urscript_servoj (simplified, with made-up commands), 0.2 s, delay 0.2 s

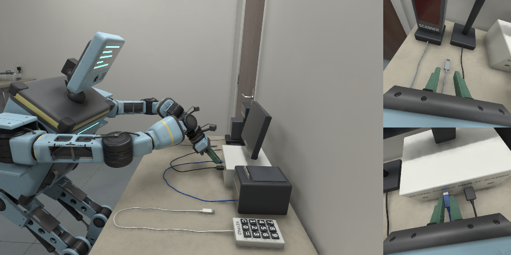R joints 122 -7 -82 53 -131 71 57, 732 77 45, 65 7 -75, 11 -99 1, 14. L joints 110 57 -70 112 -138 75 63, 648 313 54, 74 10 -66, 13 -99 0, 33. Torso joints 274. Base. Camera 765 -847 506, -15 93 -33, 99 17 3
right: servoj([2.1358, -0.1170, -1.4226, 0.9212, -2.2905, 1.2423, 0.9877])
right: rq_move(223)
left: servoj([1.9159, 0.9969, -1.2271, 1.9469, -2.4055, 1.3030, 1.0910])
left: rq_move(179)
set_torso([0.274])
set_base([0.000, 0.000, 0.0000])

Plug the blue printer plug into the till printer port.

right: servoj([2.1324, -0.1715, -1.4184, 0.7839, -2.2791, 1.1825, 0.9216])
right: rq_move(254)
left: servoj([1.9142, 0.9941, -1.2282, 1.9370, -2.4046, 1.2971, 1.0870])
set_base([0.000, 0.000, -0.0001])
